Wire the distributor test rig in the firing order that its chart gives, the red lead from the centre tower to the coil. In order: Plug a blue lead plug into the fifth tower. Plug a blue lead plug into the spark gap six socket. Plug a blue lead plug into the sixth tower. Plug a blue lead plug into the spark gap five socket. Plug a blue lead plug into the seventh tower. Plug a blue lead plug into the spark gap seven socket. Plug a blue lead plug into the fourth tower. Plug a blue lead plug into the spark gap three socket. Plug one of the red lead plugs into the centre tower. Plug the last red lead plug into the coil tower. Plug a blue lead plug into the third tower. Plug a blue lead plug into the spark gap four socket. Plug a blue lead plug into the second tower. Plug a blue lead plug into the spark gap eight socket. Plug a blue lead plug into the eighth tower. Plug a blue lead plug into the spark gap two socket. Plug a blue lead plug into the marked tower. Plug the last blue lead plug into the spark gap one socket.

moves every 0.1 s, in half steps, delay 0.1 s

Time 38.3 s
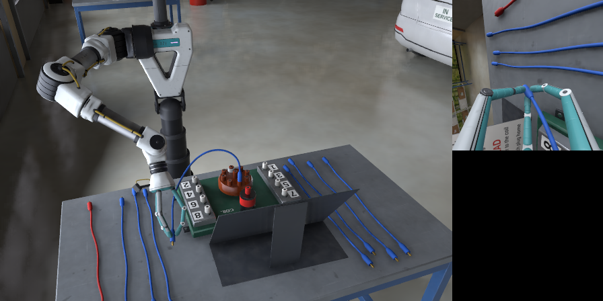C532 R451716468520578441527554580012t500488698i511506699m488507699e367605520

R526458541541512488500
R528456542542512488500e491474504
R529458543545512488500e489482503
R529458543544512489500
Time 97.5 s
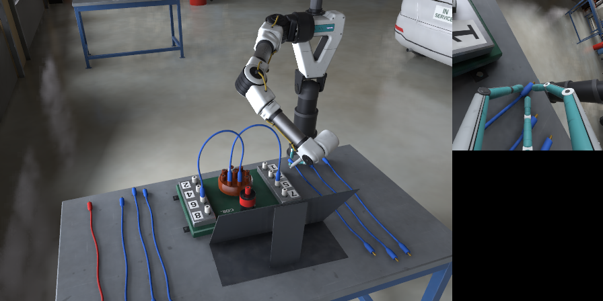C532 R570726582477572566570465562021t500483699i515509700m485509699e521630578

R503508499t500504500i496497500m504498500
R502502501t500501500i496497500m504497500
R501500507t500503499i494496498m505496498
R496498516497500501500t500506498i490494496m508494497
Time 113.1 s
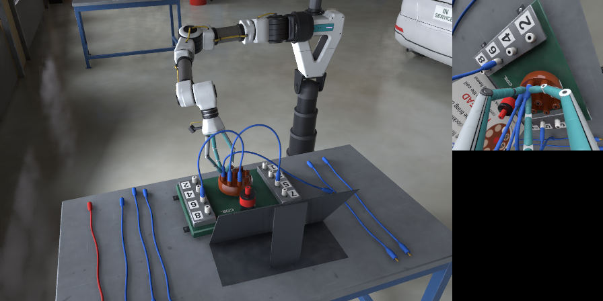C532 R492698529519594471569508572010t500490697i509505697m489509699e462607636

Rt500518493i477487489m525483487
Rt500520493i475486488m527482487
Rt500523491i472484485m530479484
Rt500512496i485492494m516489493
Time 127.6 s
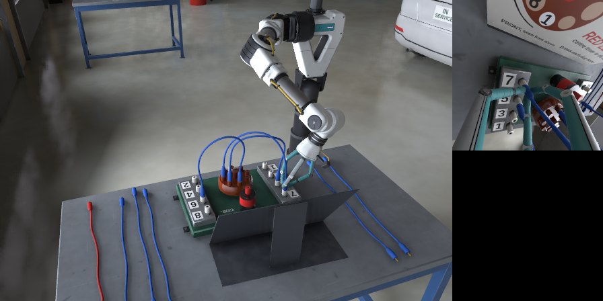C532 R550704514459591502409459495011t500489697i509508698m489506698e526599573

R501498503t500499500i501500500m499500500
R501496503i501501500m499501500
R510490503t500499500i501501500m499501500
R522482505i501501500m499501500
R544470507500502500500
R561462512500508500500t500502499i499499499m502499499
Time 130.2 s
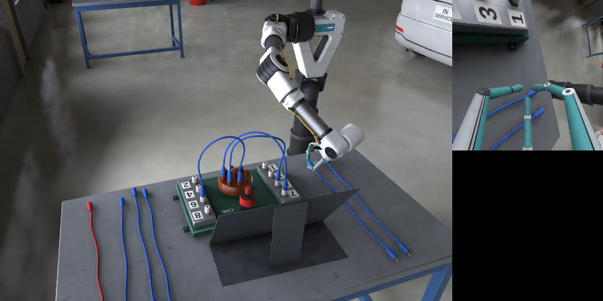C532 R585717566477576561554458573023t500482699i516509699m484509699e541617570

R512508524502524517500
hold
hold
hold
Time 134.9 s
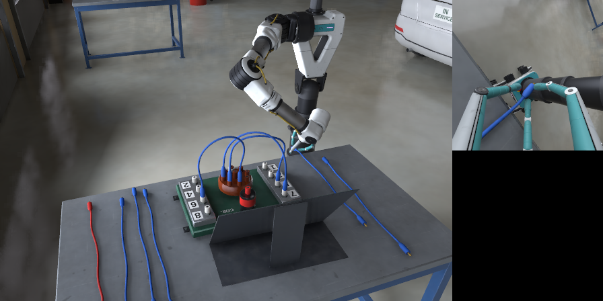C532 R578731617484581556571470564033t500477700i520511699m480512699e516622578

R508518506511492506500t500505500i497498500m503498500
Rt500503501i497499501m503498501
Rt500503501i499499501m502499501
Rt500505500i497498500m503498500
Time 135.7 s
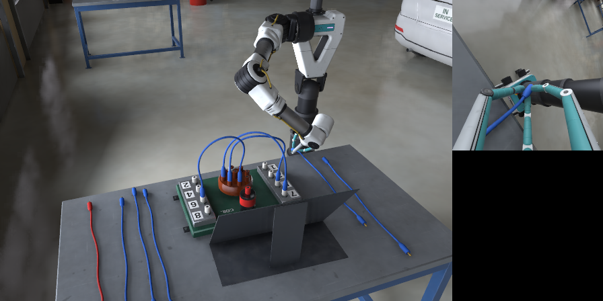C532 R578734618479578560569468565016t500486700i513508700m488507700e521626577

Rt500521491i476486488m524486488
Rt500517494i481489492m519489491
R502488501m519488491
R501474503t500515495
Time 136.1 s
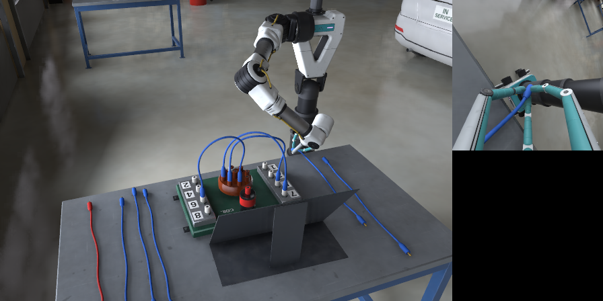C532 R578734618479578560569468565012t500489698i512507699m489507699e521626577

R501454503
R501444503
R501454503
hold
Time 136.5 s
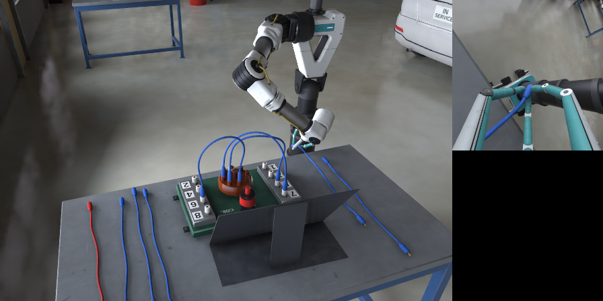C532 R578727618480578559569469565012t500489698i512507699m489507699e519622577

hold
R502496501
hold
hold
hold
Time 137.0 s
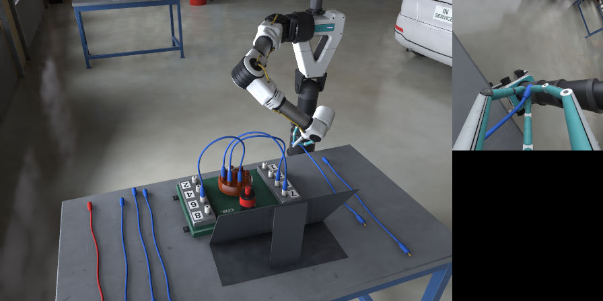C532 R578725618480578560569468565012t500489698i512507699m489507699e518621577

Rt500515495i481489492m518487491
hold
hold
R502498501
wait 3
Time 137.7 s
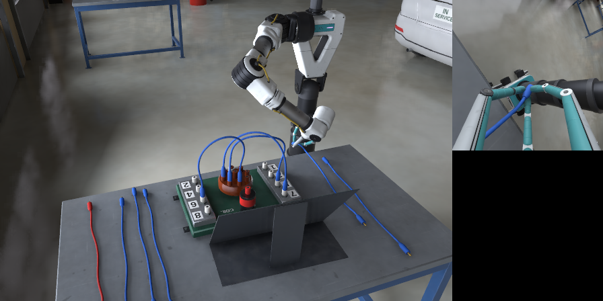C532 R578725618479578560569468565012t500488699i511507698m489507699e518621577

hold
hold
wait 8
Rt500515495m518486491
hold
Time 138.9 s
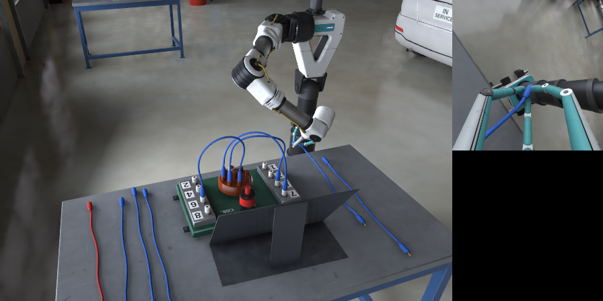C532 R578725618479578560569468565012t500488699i511507698m489506699e518621577

hold
hold
R495484502496500500500
R484466501491500500500
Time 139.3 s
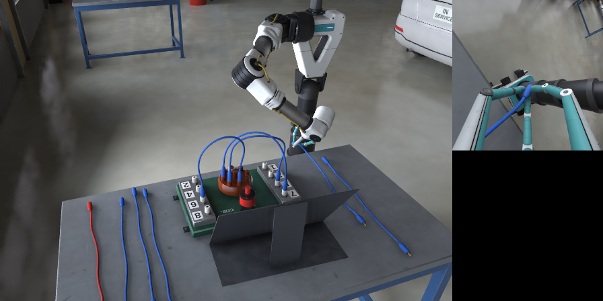C532 R578725618479578559569469565012t500488699i511507698m489506699e518620577

R469434499485502499500
R455408499479504498500e421418530
R445386498474504498500
R440376498471506496500
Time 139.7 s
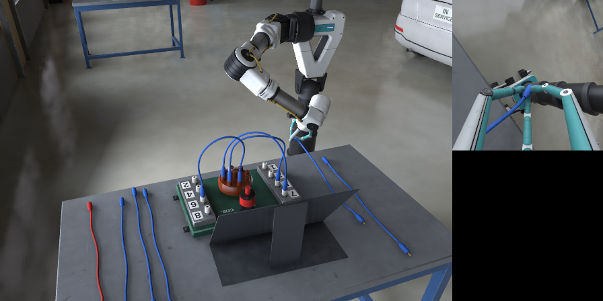C532 R572712616482584551570475567012t500488699i511506698m489506699e507609581

R437372496471506496500t500516494i481489491m520486490
R435372495471506496500t500519493i478487490m523485489
R431374489470506497500t500521492i475486488m525483487
R429380480470506497500t500522492i474485488m527483486
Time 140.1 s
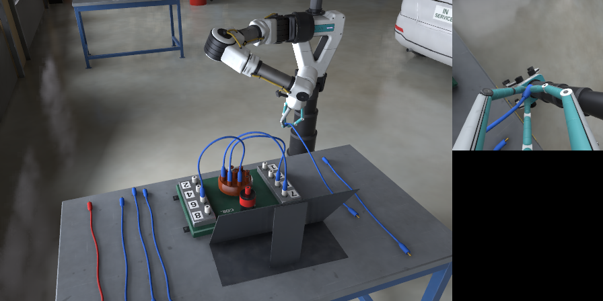C532 R562695614486591538572483568012t500488699i511506698m489506699e493599591

R426392465470506497500
R422410450471506496500
R421440431471506496500
R422468413469506495500
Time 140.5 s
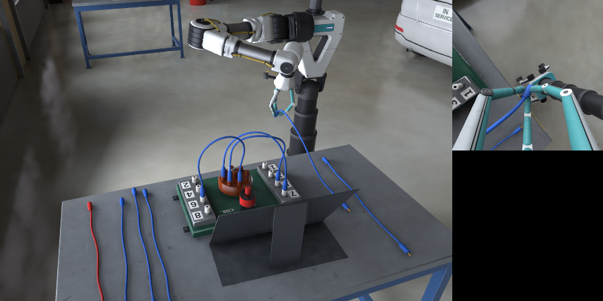C532 R550678607490597522574493567012t500489699i511506698m489506699e475594611

R428496401469506495500
R432516394469506495500t500515495i483489493m519487491
R436528389469508495500t500517494i480487491m521485489
R440534387469508495500t500519493i477486490m524484488
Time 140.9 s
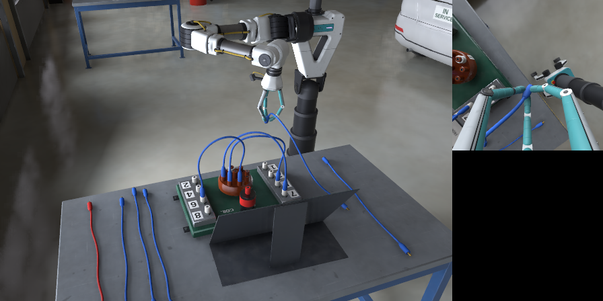C532 R538678589494600506576501565012t500488699i511506698m489506699e466600627

R444534384467508494500t500522492i474485488m527482486
R445532382468506492500
R446524381468506492500
R446516381468506492500
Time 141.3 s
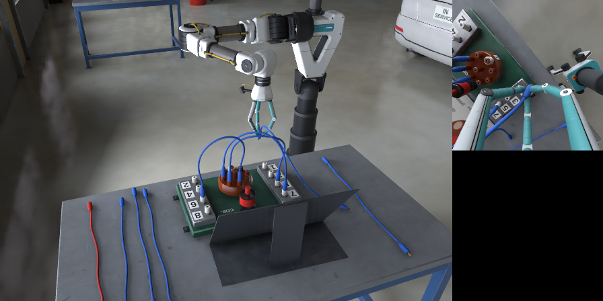C532 R529684568499599489579508561012t500489699i511506698m489506699e463604633

R449506378466506491500
R449500378466506491500
R452500382469506490500
R457500389471506491500
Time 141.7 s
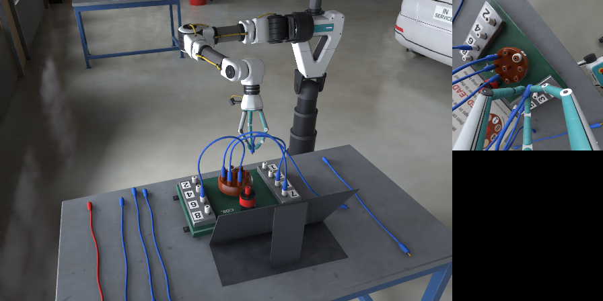C532 R519685544503595470582514555011t500489699i511506698m489506699e462605635

R466510405477506492500
R478518425482504495500e507492479
R490522451
R499520472
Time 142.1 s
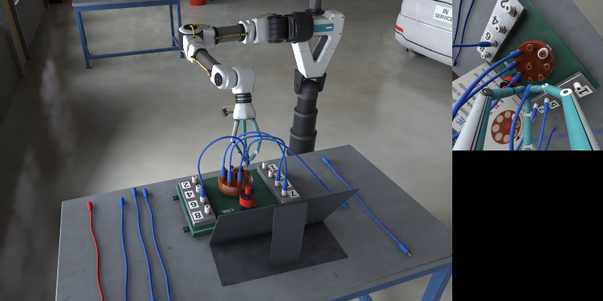C532 R515688530506592461584517552011t500489699i511506698m489506699e463605633

R501514489t500515495i483489493m518486491
hold
hold
Rt500515495
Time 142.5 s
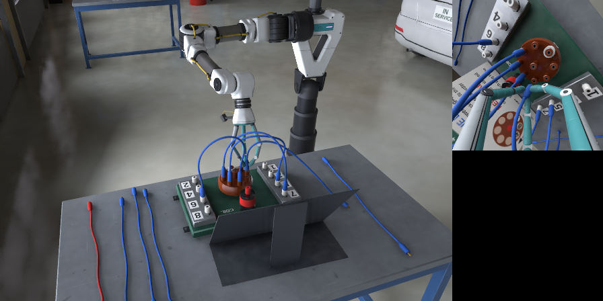C532 R515690528506591460584517552012t500488699i511506699m489506699e464603630

hold
hold
hold
R503496504t500516494i481490492m519489492
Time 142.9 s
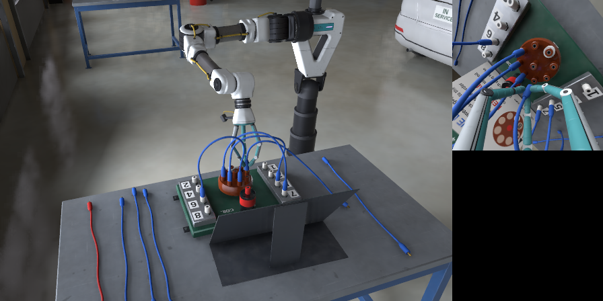C532 R515690528506591460584517552012t500488699i511506699m489506699e464604631

R504494505
hold
hold
hold
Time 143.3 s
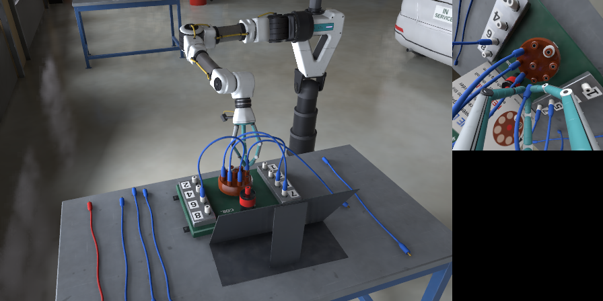C532 R515690528506591460584517552012t500489699i511507699m490507699e464604631

hold
R501510503505500498500
R501520503510502498500
R502524501510502498500
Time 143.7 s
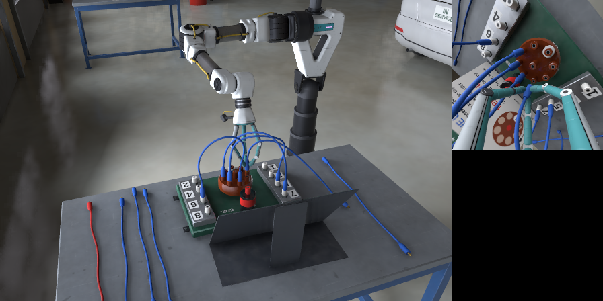C532 R515691528506592462584516552012t500489698i511507699m490507699e465603629

R505520498
R505514498
R507512499
R505510498
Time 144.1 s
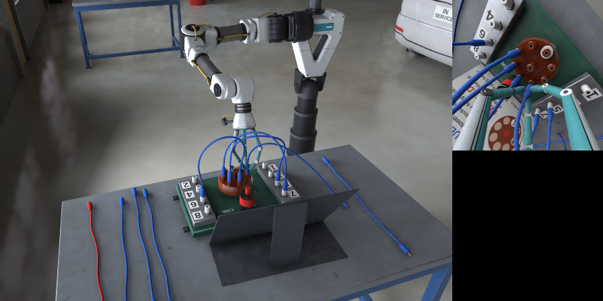C532 R515695528506593464584514552012t500489699i511507699m490507699e465603627

R504510500
hold
hold
Rt500518494i478488491m522486490
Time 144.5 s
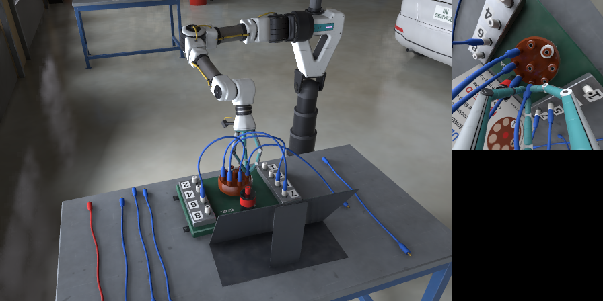C532 R515696527506593464585514551012t500489698i511506698m490507699e466603626

Rt500520492i475486489m524485488
Rt500522491i473484487m527483486
hold
R501500503499500497500t500527489i467481483m533480482
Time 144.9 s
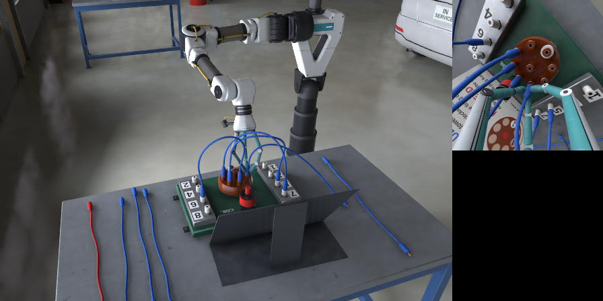C532 R515696527506593464585514552011t500490698i511506698m490508699e466603626

R498500504498500492500t500528488i466480482m534479481
R496500503498500490500
R496498503498500492500
R501504503m534478481
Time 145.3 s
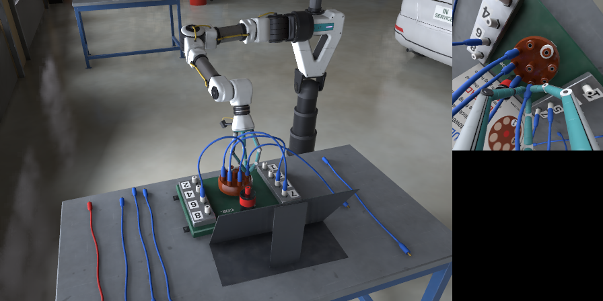C532 R515696527510592463585511551011t500490698i511506698m490508699e465604628

R503512504
R503520504
R503524504
R503526504
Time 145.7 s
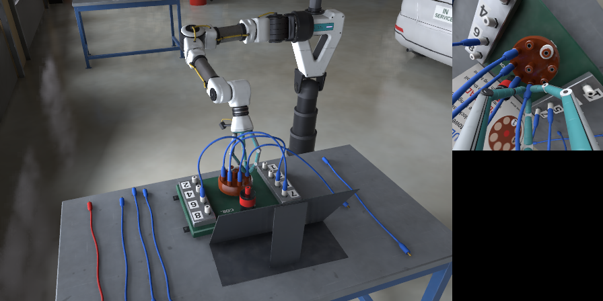C532 R515697527511592463585511551011t500490698i511506698m490508699e465604628

R503530504
R501530503
R501528503
R501518503
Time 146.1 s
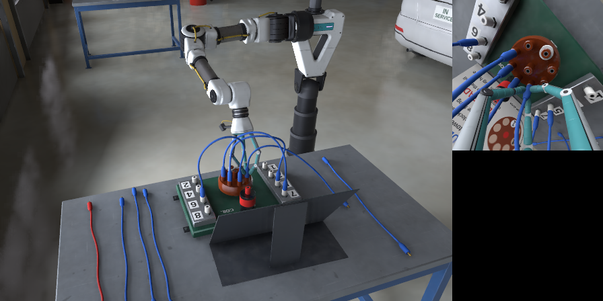C532 R515699527511592462585511551011t500489698i511506697m490507699e465604628

R501510503
R502504501
R502496501
R502494501
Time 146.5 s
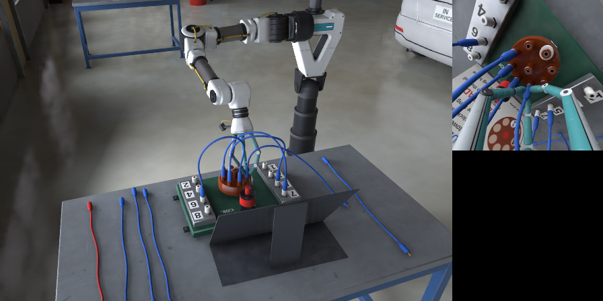C532 R515699527511592462585511551011t500490698i511506698m490507699e465604628

R504494502
hold
hold
hold
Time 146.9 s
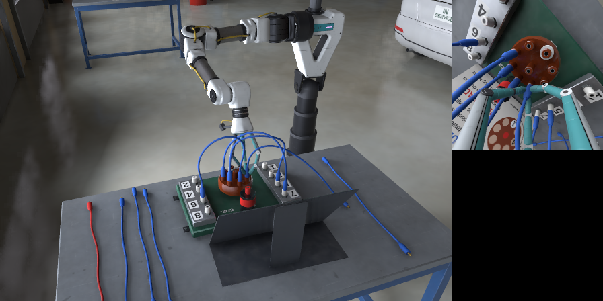C532 R515699527511592463585511551011t500490698i511506698m490507699e465604628

hold
Rt500525489i469482484m531480483
R503498504t500511496i483490493m516489492
Rt500496501i500500499m499499499
Rt500491501i506503501m493502500
R501490512t500490502i506504502m492503501
R501482523t500493501i506504502m493503501
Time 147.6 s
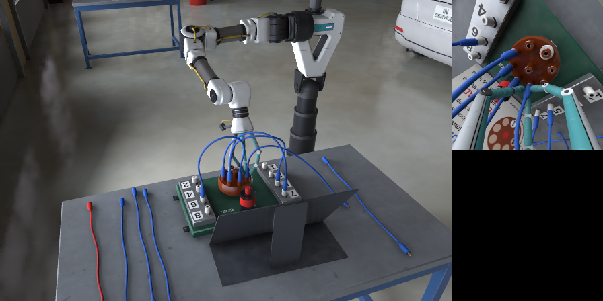C532 R515699527511592463585511551021t500483699i515508699m486508699e465604628

R502468544t500499500i502501500m498501500
R505458564500496500500t500498500i502501500m498501500
R518452582501486503500t500496500i504502500m497502500e478518572
R535452591499474506500e481522574
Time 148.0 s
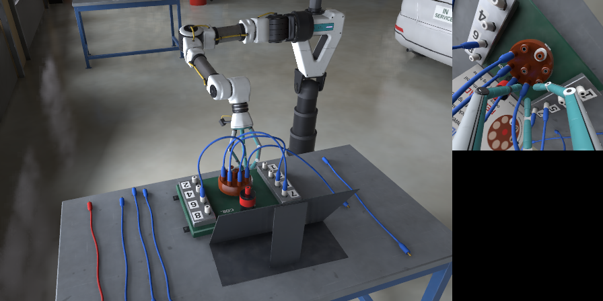C532 R515695533511592463585511552030t500479699i518510700m482511699e463605634

R558458596497460510500e487522563
R579464594496450512500t500499500e492518545
R598470584497442514500e496508516
R611478568497438514500
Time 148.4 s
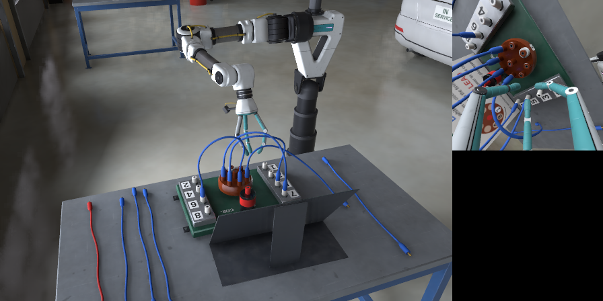C532 R523688547514592463573515566038t500475700i522513700m479512699e460608644

R623486545495438513500
R630492524493438512500
R635498501492438511500
R636504486492438511500
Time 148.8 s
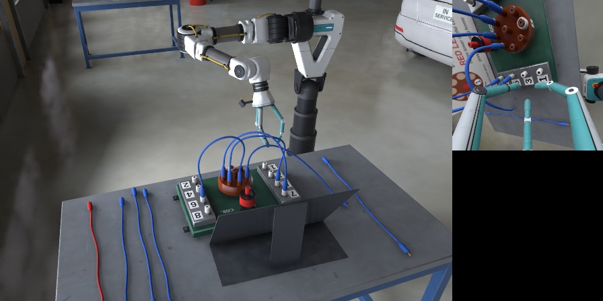C532 R545685556519592466541524588038t500475700i522513700m478513699e463604633

R635510472490438510500e559458375
R634512465490438510500
R630514456488438510500
R625516448488438510500
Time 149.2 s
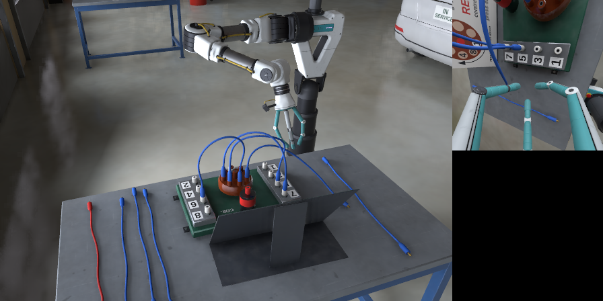C532 R564687553524592469510529595038t500475700i522513700m478513699e471599616

R619522438486438509500
R611526427485440508500e585496407
R601530416483440507500e588506415
R590534407483440507500
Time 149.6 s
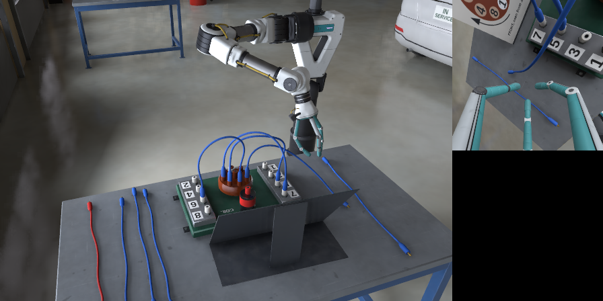C532 R584690543529592472475535590038t500475700i522513700m478513699e486596597

R577538398481440506500
R567542391481440506500
R556542389479440505500
R547542394479444505500
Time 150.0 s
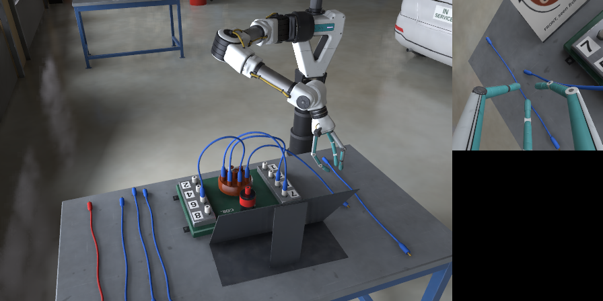C532 R599698524535591475442541570038t500475700i522513700m478513699e504601583

R528538417482454504500
R507534445485466503500
R483528482490480502500
R468522506
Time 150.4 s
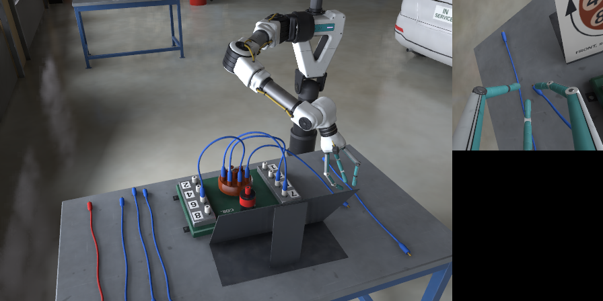C532 R604704512538590477426544551038t500475700i522513700m478513699e510608580

R466516518
R474512520
hold
R495500509
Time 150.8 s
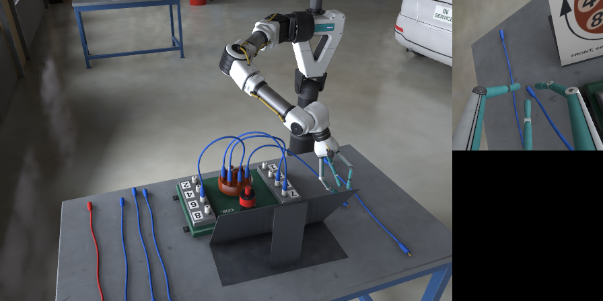C532 R599707512539589476424546547038t500475700i522513700m478513699e506610582

R500498504
hold
hold
hold
R507502504495498502500
